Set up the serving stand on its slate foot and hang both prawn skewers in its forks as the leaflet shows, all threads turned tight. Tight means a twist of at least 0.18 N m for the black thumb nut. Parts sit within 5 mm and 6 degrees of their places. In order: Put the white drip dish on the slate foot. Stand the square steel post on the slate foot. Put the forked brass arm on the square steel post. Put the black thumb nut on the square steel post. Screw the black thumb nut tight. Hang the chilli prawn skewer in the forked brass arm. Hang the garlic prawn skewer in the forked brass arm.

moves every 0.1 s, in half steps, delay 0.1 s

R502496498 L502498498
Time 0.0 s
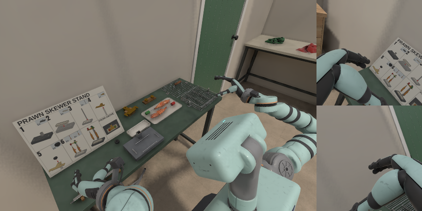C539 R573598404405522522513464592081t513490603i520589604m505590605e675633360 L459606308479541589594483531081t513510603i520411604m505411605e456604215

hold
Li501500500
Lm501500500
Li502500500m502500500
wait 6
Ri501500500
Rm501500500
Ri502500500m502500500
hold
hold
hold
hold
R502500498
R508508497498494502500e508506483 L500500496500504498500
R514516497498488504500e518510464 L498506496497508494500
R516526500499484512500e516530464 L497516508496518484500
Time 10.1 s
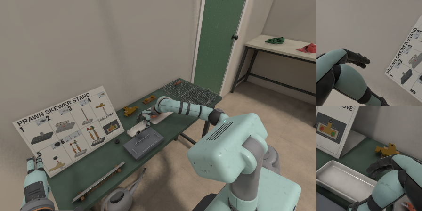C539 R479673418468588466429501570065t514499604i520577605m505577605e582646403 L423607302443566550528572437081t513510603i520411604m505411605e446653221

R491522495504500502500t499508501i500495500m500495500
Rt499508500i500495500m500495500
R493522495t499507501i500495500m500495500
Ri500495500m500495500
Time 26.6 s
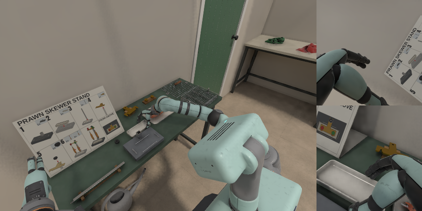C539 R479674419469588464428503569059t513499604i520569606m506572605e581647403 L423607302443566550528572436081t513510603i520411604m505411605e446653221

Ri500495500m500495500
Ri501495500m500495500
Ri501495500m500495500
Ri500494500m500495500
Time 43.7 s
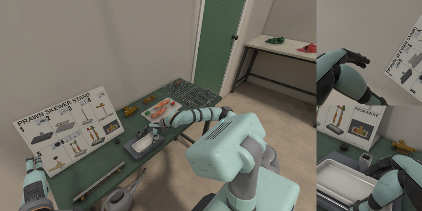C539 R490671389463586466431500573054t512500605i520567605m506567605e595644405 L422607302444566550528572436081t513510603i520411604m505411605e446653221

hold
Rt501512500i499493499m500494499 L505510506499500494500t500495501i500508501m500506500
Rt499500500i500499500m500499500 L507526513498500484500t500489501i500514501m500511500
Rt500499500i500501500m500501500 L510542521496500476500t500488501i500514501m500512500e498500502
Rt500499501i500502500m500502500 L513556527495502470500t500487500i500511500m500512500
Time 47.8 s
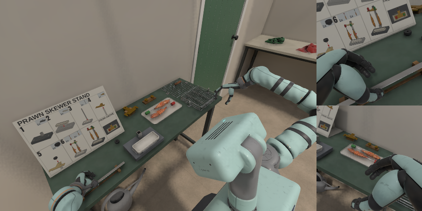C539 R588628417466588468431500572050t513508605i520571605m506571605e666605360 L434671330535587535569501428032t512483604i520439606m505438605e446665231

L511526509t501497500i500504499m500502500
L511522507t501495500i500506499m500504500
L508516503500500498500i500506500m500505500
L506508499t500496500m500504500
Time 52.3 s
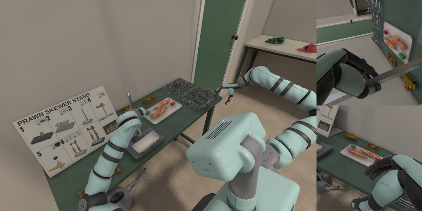C539 R588628417466588468431500572050t513508605i520571605m506571605e666606360 L476629391450560562426507433007t513472604i520452606m505452605e451645298

L509496505501508510500
hold
hold
hold
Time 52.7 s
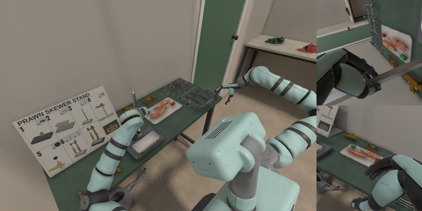C539 R588628417466588468431500572050t513508605i520571605m506571605e666606360 L478629393449556565422502437007t513472604i520452606m505452605e452644300

hold
L498498496t501485494i499509496m500506498
L497498494
hold
hold
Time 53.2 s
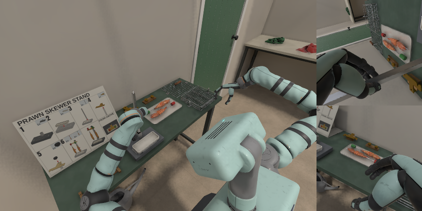C539 R588628417466588467431500572050t513508605i520571605m506571605e666606360 L477629393449556565422502437007t513472604i520452605m505452605e452644300

hold
L500500500504496502500
L500504502508492503500
L500506502508490503500
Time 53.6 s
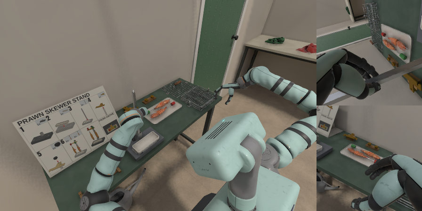C539 R588628417466588468431500572050t513508605i520571605m506571605e666606360 L477629393448555565423503436007t513472604i521453605m505451605e452645300

L500504502508490503500
L502500500506494501500
hold
hold
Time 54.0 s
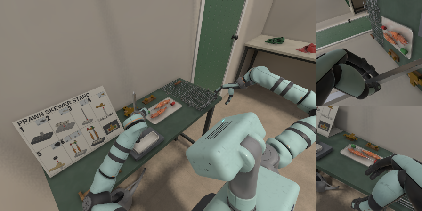C539 R588628417466588467431500572050t513508605i520571605m506571605e666606360 L477631394443551564427505431007t513472604i521453605m505451605e453648300

hold
L499498494
L501500492502500498500
L501502494504500496500
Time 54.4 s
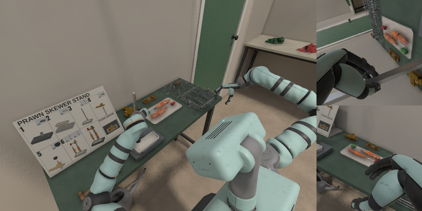C539 R588628417466588468431500572050t513508605i520571605m506571605e666606360 L477631394443551564427505431007t513472604i521453605m505451605e453648300

L500504496
L500506496
L500506496
L502506496
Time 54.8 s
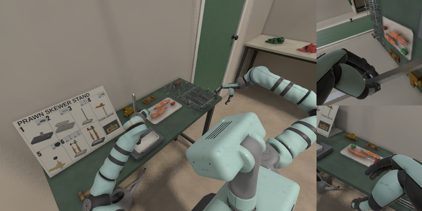C539 R588628417466588468431500572050t513508605i520571605m506571605e666606360 L477633394444551565428508431007t513472604i521453605m505451605e452650299

L502506496
L500506496
L500506496t502486495m500508496
L500506496
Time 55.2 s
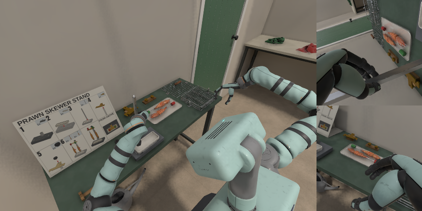C539 R588628417466588467431500572050t513508605i520571605m506571605e666606360 L477635394444551565427508432007t513472604i521453605m505451605e452652298

L500508498
L500508498
L500506496
L502504496
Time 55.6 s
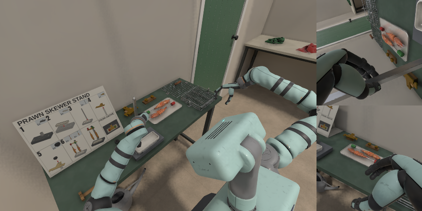C539 R588628417466588467431500572050t513508605i520571605m506571605e666606360 L477637394444551565428507432007t513472604i521453605m506452605e453654298

L500506496
L500508496
L500506496
L502506498
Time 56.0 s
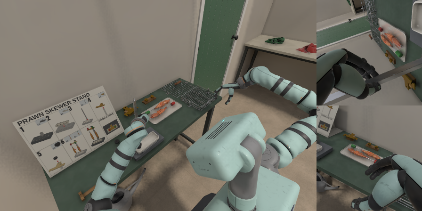C539 R588628417466588468431500572050t513508605i520571605m506571605e666606360 L477640394444551565428508432007t513472604i521453605m506452605e453655297

L502506498
L500506496
L500504496
L500502496
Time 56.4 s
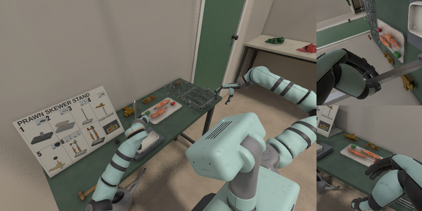C539 R588628417466588467431500572050t513508605i520571605m506571605e666606360 L477642394444551565428508432007t513472604i521453605m506452605e453657296

Lt503485495
hold
hold
L500496498
hold
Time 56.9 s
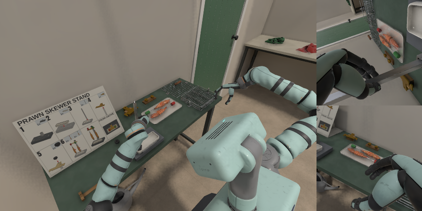C539 R588628417466588468431500572050t513508605i520571605m506571605e666606360 L477642394444551565428508432007t513472604i521453605m506452605e453657296

L500498496
hold
L500496498
L500496498
hold
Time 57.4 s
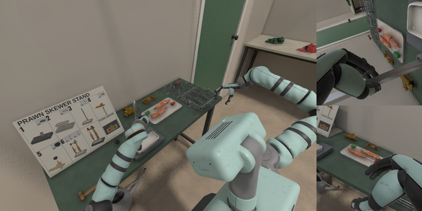C539 R588628417466588468431500572050t513508605i520571605m506571605e666606360 L477642394444551565428508432007t513472604i521453605m506452605e453657296

hold
L500498496t502489497i498506498m499505498
L500500496t501497499i499502499m500502499
L500500498t500501500i500499500m500499500
Lt500501500i501499500m500498500
L502498496t501502500i501498500m500498500
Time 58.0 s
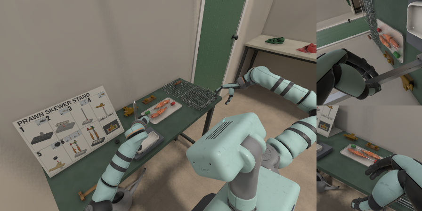C539 R588628417466588468431500572050t513508605i520571605m506571605e666606360 L477642394444551565428508432009t513473604i520452605m506451605e453657296

L503496494t501502500i500497500m500497500
L509488485t501506500i500491500m500493500
L516480476t500510500i500487500m500488500
L523474468t499508500i500489500
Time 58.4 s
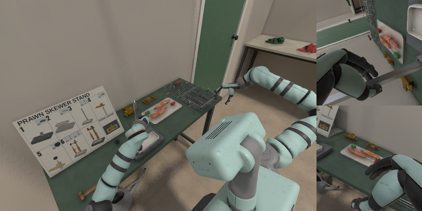C539 R588628417466588467431500572050t513508605i520571605m506571605e666606360 L478642392444551565427508432015t513476604i521448605m506448605e453657296

L526470461
L515468452i499498500
L498468442t500501500i499499500m500499500
L473468430498500502500t500507500i499493500m500493500
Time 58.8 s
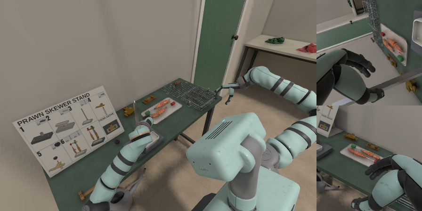C539 R588628417466588467431500572050t513508605i520571605m506571605e666606360 L483636384444551565428508432033t513484604i521438605m506438605e450653295

L454468420t500508500i500492500m500492500
L443468415498498502500e464484425
L441470416e468486419
L441470418496500502500e471484412
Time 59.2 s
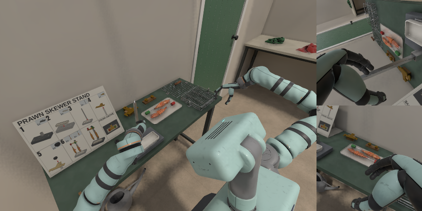C539 R588628417466588467431500572050t513508605i520571605m506571605e666606360 L474629368443550565428506431047t512490604i520431605m506430605e443649281

L439470418e479482408
L439468414498498502500e484484403
L439468412498498502500e492488404
L437470414496498502500e499490408
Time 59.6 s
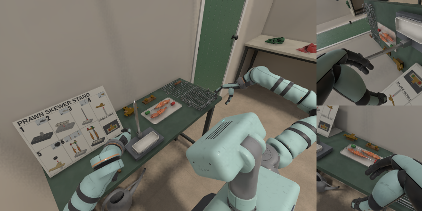C539 R588628417466588467431500572050t513508605i520571605m506571605e666606360 L461623349442550564428504431049t512492604i520430605m506430605e437645260

L439470416e505494415
L442470420498500502500e509500427
L444472425e512500438
L455478438498498502500e510502459
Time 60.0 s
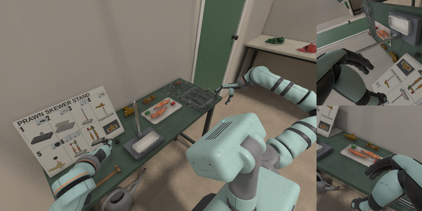C539 R588628417466588468431500572050t513508605i520571605m506571605e666606360 L448617331441550563427501431049t512492604i520430605m506430605e438645241

L469482453
L483488476498498500500
hold
L500496498
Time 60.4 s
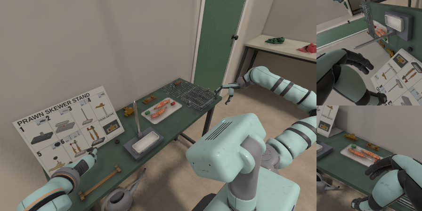C539 R588628417466588468431500572050t513508605i520571605m506571605e666606360 L441614321440550563428500431049t512492604i520430605m506430605e440645234

hold
hold
B505495505
B514487514
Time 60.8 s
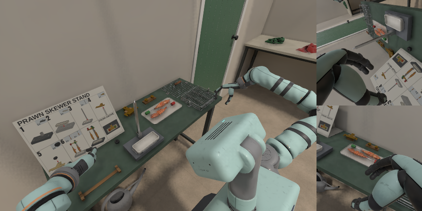C539 R588628417466588468430500572050t513508605i520571605m506571605e666606360 L441614321440550562428500430049t512492604i520430605m506430605e440645234

B524479523
B533472530
B539466536
B543462541
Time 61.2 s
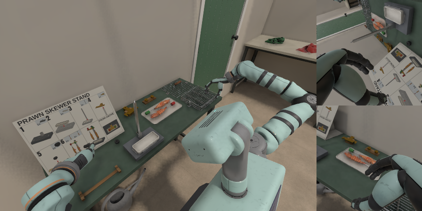C539 R576628433469588465425500566050t513508605i520571605m506571605e659606379 L437614326435550557434500425049t512492604i520430605m506430605e443645238

B545461543
B545462542
B541465538
L499498494 B535469533
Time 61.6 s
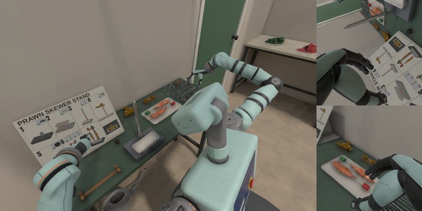C539 R555628459474588461417500556050t513508605i520571605m506571605e644606415 L431614334428550548444500417049t512492604i520430605m506430605e448645247

B528475526
B519484518
B508493508
hold
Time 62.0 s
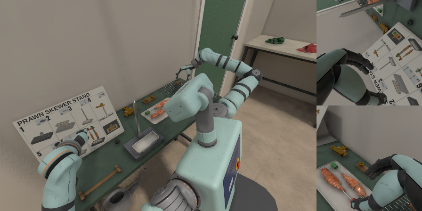C539 R541629472477588459413500550050t513508605i520571605m506571605e633606436 L427614339425550543450500413049t512492604i520430605m506430605e450645253

hold
hold
hold
hold
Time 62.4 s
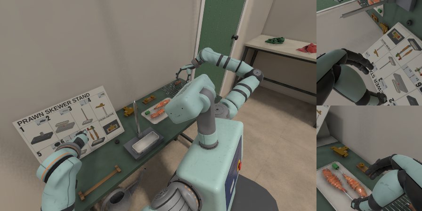C539 R542628470476588460413500550050t513508605i520571605m506571605e632606437 L427613337425550543450500413049t512492604i520430605m506430605e450644253

hold
hold
hold
hold
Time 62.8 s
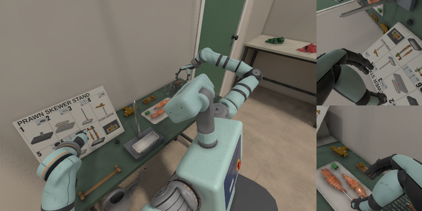C539 R542628471477588459413500550050t513508605i520571605m506571605e632606437 L427614338425550543450500413049t512492604i520430605m506430605e450645254

R485480489503498494500t500502500i500499500m500499500
R468460479507496487500
R451444469510492483500t500508500i500497500m500497500
R436436462514488480500t500502500i500498500m500498500
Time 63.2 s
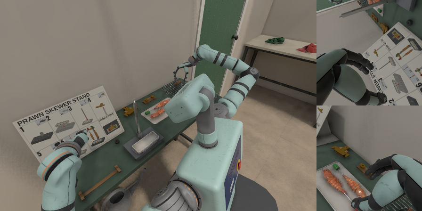C539 R537623468484591462412504548048t513509605i520570605m506570605e629605440 L427614338425550543450500413049t512492604i520430605m506430605e450645254

R426454463516484484500t500504500i500498500m500498500
R418482464517476488500t501513498i500493499m500493499
R410514467518468494500t500502500i500499500m500499500
R406540469516462500500t500498500i500499500m500499500
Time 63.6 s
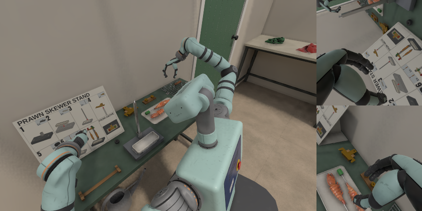C539 R520616460500596473407509534035t513518604i520565605m506565605e608609457 L427614338425550543450500413049t512492604i520430605m506430605e450644254

R407554471516458502500
R407558471516458502500e408532525
R403562472517458504500
R403562474517456504500
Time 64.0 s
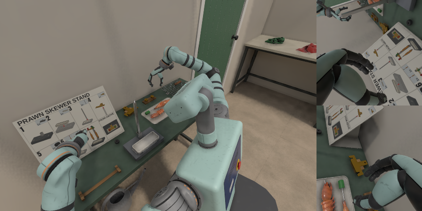C539 R498628455506599486400507505040t513514604i520566605m506566605e587616465 L427614338425550543450500413049t512492604i520430605m506430605e450644253

R405564474514456503500
R407562473515458505500
R409560475517458504500
R414558481517458506500
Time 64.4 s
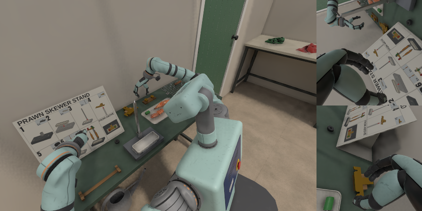C539 R476643450507600500404507472040t513513604i520566605m506566605e564626466 L427614338425550543450500413049t512492604i520430605m506430605e450644253

R423558492517458510500
R434558505518458514500
R447554517516460518500
R457550529514460521500
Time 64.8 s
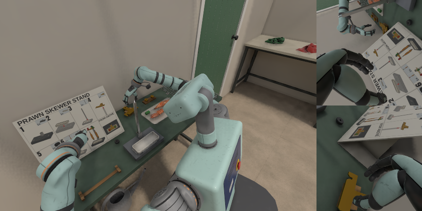C539 R459656449498599513418505444040t513513604i520566605m506566605e547635460 L427614338425550543450500413049t512492604i520430605m506430605e450644253

R463546534514460521500
R469544533512464521500
R475534527510472517500
R482524520509480513500
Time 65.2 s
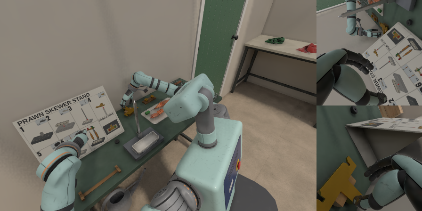C539 R450666456479596517437500423040t513513604i520566605m506566605e540644456 L427614338425550543450500413049t512492604i520430605m506430605e451644253

R493510511505490508500
R502500502502496504500
hold
hold
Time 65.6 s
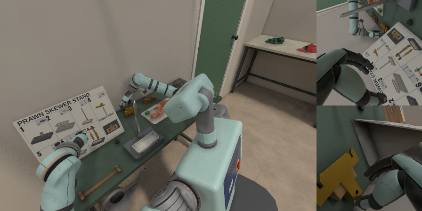C539 R448668457473595519443500418040t513513604i520566605m506566605e539647455 L427614338425550543450500413049t512492604i520430605m506430605e451644253

R502498502
hold
R502502500
R500510502500502500500
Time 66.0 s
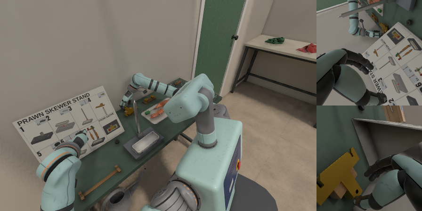C539 R448669458473594519443500418040t513513604i520566605m506566605e539647455 L427614338425550543450500413049t512492604i520430605m506430605e451644253

R499520506
R497526506
R494526505t500505500i500495500m500496500
R496522504
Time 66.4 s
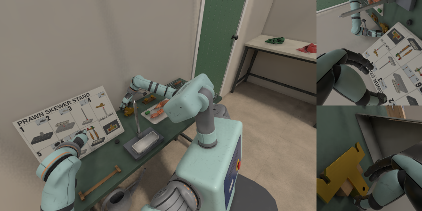C539 R447673459474595519442500419040t513513604i520566605m506566605e538649454 L427614338425550543450500413049t512492604i520430605m506430605e451644253

R498512502i500495500m500496500
Rt500504500i500495500m500496501
Rt500504500i500495500m500496501
Rt499504500i500495500m500496500
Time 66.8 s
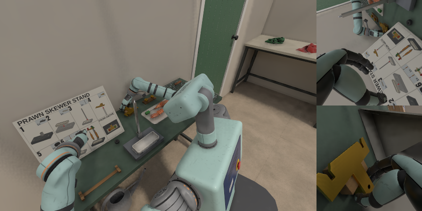C539 R445677459474595519442500419029t513519605i520559605m506561605e537650453 L427614338425550543450500413049t512492604i520430605m506430605e451644253

R504498500t499504500i500495500m500494500
Rt500504500i500495500m500494500
Rt500505500i500495500m500495500
Rt500500499i500499500m500499500
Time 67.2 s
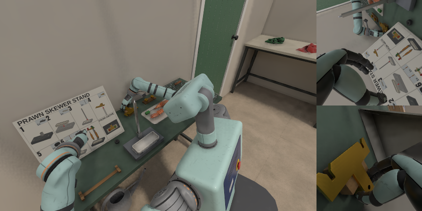C539 R446677459473595519442500419020t513522605i520555606m506556606e537650453 L427614338425550543450500413049t512492604i520430605m506430605e451644253

Rt501511497i499495498m500495498
Rt502522492i498490496m499490495
Rt503529488i498485494m499486493
hold
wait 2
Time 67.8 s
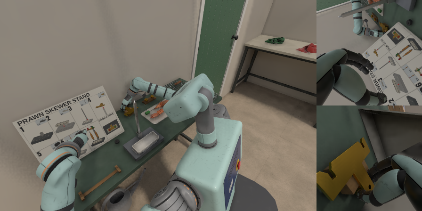C539 R446677460473595519442500419015t513525604i520553605m505553605e537650453 L427614338425550543450500413049t512492604i520430605m506430605e451644253

Ri498485495
hold
R504490498
R506480497
